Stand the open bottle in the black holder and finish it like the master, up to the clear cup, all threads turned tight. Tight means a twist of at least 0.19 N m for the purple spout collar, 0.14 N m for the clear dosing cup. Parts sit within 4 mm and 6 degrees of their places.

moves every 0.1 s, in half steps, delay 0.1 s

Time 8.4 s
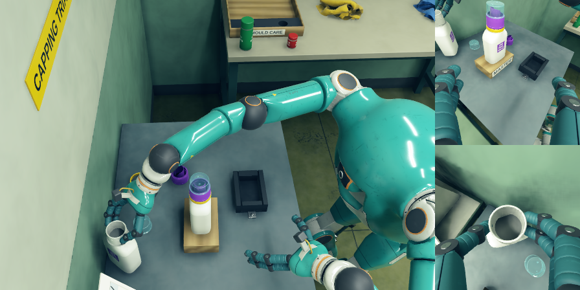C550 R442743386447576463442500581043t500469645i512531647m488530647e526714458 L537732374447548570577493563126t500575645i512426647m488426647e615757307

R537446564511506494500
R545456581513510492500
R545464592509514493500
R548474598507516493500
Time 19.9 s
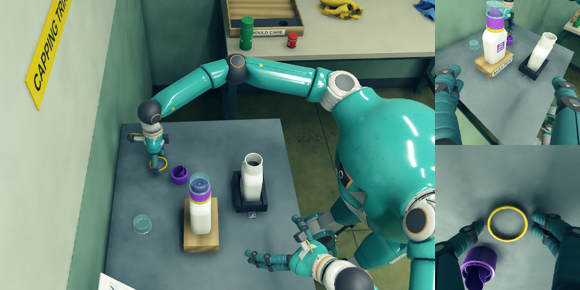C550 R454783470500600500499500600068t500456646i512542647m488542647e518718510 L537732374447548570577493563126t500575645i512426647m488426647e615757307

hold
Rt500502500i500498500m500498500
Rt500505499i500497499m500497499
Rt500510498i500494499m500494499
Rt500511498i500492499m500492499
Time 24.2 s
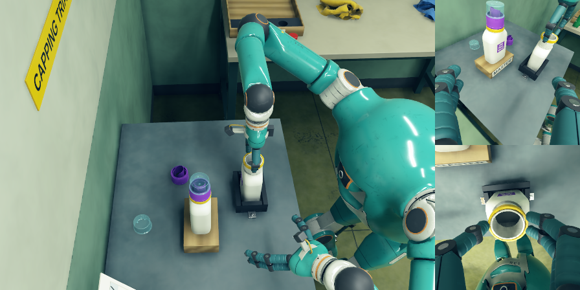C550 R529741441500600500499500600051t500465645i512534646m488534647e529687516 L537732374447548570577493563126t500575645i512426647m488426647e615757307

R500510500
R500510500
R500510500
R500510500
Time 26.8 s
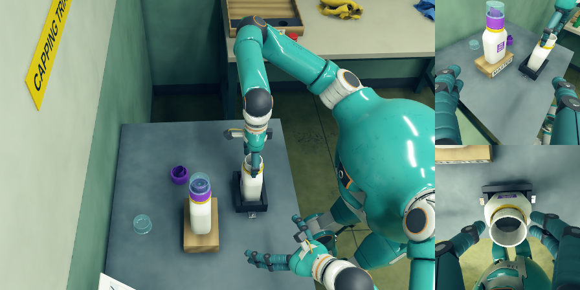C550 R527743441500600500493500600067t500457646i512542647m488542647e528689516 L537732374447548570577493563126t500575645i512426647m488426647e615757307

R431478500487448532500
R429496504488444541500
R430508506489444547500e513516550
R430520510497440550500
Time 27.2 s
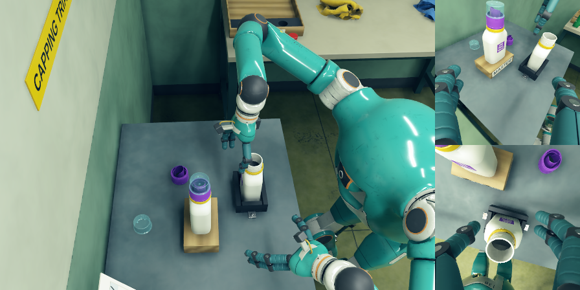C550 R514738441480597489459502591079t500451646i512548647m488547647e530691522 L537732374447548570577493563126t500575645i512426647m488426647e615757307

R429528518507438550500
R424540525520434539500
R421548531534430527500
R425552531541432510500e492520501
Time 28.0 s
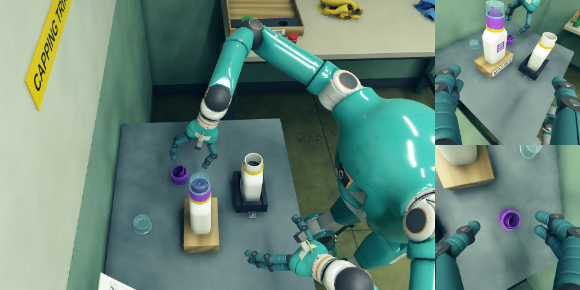C550 R481755452467594487406468510079t500451646i512548647m488548647e528701529 L537732374447548570577493563126t500575645i512426647m488426647e615757307

R460552524520456489500
R476538515511474496500
R491522507504490499500
R500508502
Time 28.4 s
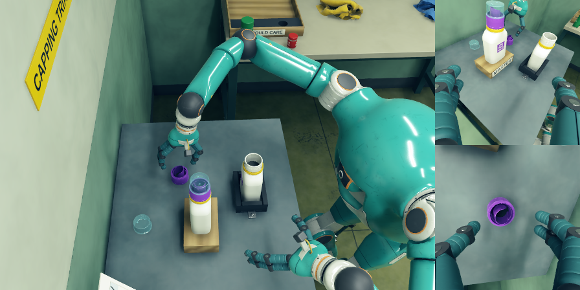C550 R473766457480598494405479475079t500451646i512548647m488548647e524706525 L537732374447548570577493563126t500575645i512426647m488426647e615757307

hold
hold
hold
R500508500501500494500t500506500i500495500m500495500
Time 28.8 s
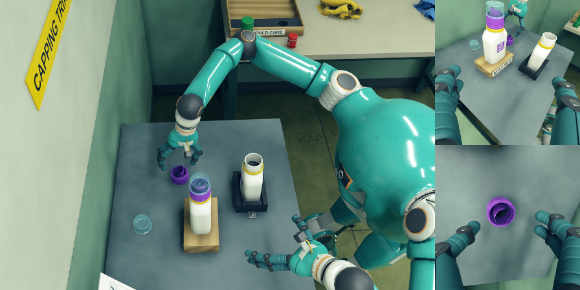C550 R473767457480598494406479474079t500451646i512548647m488548647e524707525 L537732374447548570577493563126t500575645i512426647m488426647e615757307

R500518498504500488500
R498534498507500479500i500495500m500495500
R498544500508500473500t500503500i500496500m500496500
R500546500507500479500t500503500
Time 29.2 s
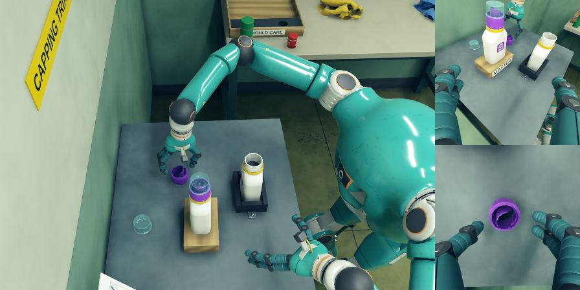C550 R473772457492600498404492474069t500457646i512543647m488543647e522709520 L537732374447548570577493563126t500575645i512426647m488426647e615757307

R500540500503500490500t500501500
R500530500t500504500i500497500m500497500
R500518500500500500500t500499500i500499500m500499500
Rt500499500i500501500m500501500
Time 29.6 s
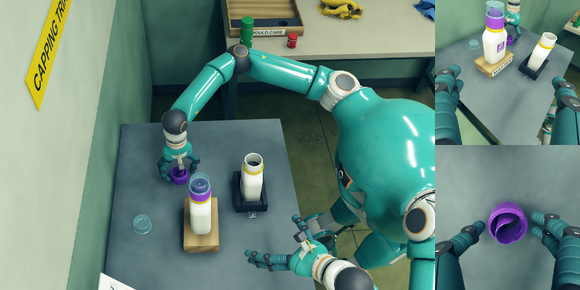C550 R473780457500600500404500474063t500459646i512540647m488540647e520714516 L537732374447548570577493563126t500575645i512426647m488426647e615757307

Ri500501500m500501500
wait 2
R500500500t500504500i500496500m500496500
Rt500512500i500488500m500488500
Rt500512500i500488500m500488500
Rt500502500i500498500m500498500
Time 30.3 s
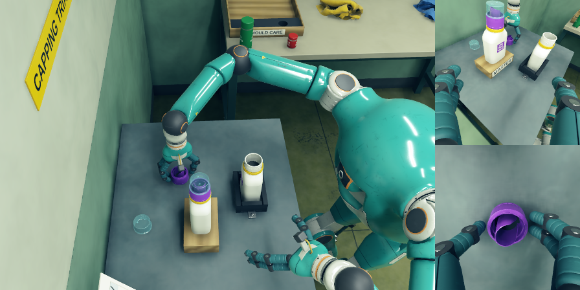C550 R473781457500600500404500474058t500461646i512537647m488537647e520714516 L537732374447548570577493563126t500575645i512426647m488426647e615757307

Rt500508498i500495499m500495499
Rt500515496i500490498m500490498
Rt500520495i500486497m500486497
R500492500t500518496i500486497m500486497
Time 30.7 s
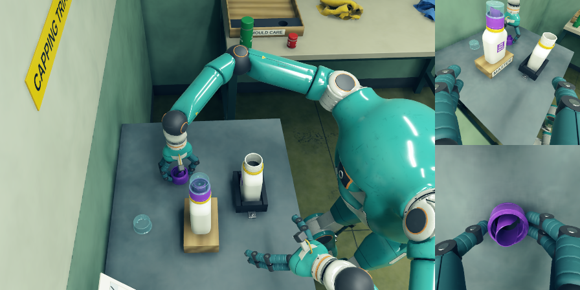C550 R473781457500600500404500474050t500466645i512534647m488534647e520714516 L537732374447548570577493563126t500575645i512426647m488426647e615757307

R502482500500498500500t500519495i500484496m500483496
R508464497500494500500
R517446492500490500500
R536430489500480500500i500484497m500484497e511460508
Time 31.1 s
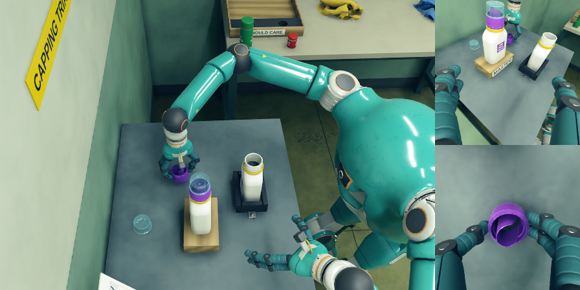C550 R474777457500600500404500472048t500467645i512533646m488533646e520712516 L537732374447548570577493563126t500575645i512426647m488426647e615757307

R553422486500468500500
R563420481500462500500
R566422479500462498500
R568422480500460498500
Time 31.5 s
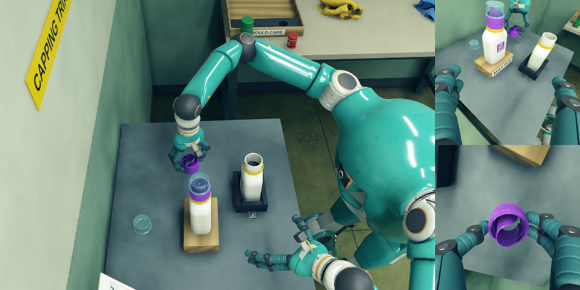C550 R485760454499600500412499452048t500467645i512533646m488533646e523704519 L537732374447548570577493563126t500575645i512426647m488426647e615757307

R570422480500458500500
R570424480500458500500e513462496
R572426478500458498500
R574430477500458498500
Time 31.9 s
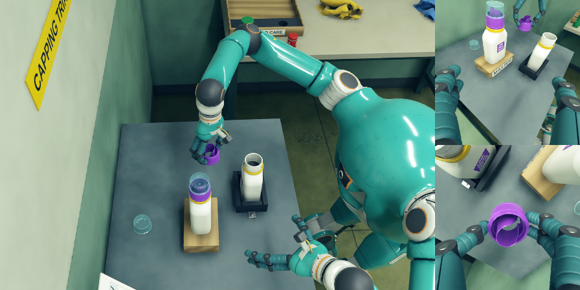C550 R500743450499600500432499427048t500467645i512533646m488533646e526696520 L537732374447548570577493563126t500575645i512426647m488426647e615757307

R578436477500456498500
R584450476500450498500
R587468474500450500500e507478483
R570506480500462500500e502490488
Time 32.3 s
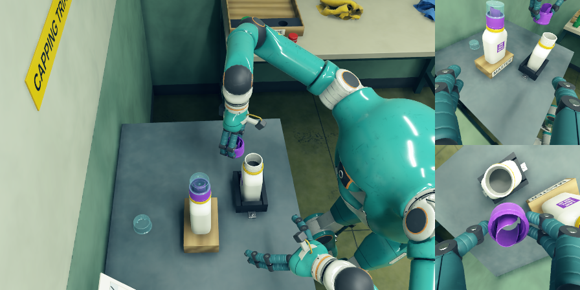C550 R518729445500600500462500408048t500467645i512533646m488533646e528690517 L537732374447548570577493563126t500575645i512426647m488426647e615757307

R546536487500476498500e495506495
R523538493500486498500
R508524499
R502510500
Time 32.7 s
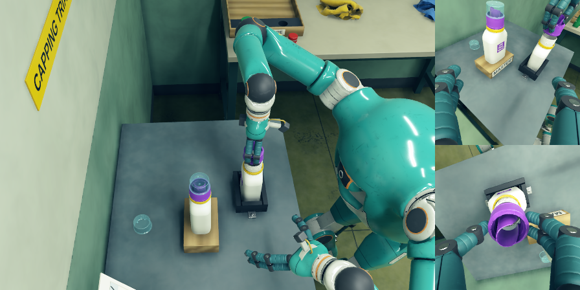C550 R529733441499600501482500402048t500467645i512533646m488533646e527690515 L537732374447548570577493563126t500575645i512426647m488426647e615757307

hold
R498500500
hold
hold
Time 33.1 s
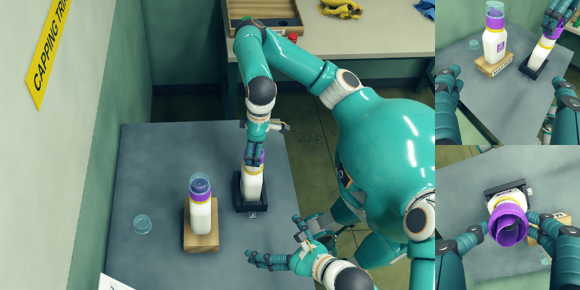C550 R529735441500600500482500402048t500467645i512533646m488533646e527691515 L537732374447548570577493563126t500575645i512426647m488426647e615757307

hold
R502502500
R502504502
R502506502500498500500
R502508502
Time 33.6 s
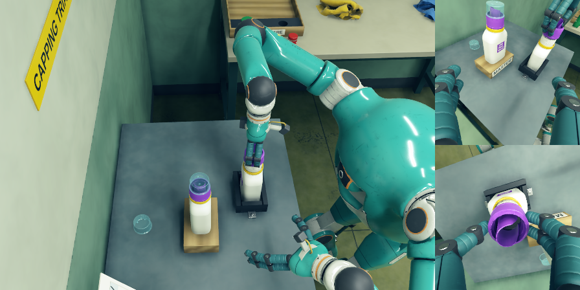C550 R529735442500600500483500402048t500467645i512533646m488533646e527691515 L537732374447548570577493563126t500575645i512426647m488426647e615757307

R500508500
R500510500
R500510500
R500510500
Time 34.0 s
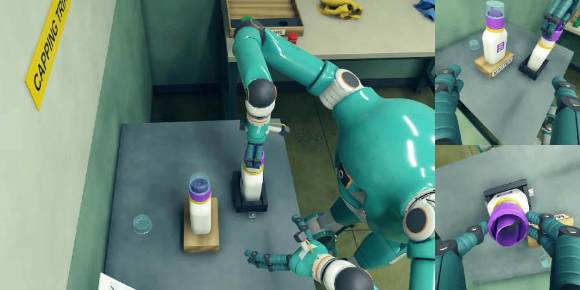C550 R529737442500600500483500401048t500467645i512533646m488533646e527692516 L537732374447548570577493563126t500575645i512426647m488426647e615757307

R500510500
R500510500
R500508500
R500508500
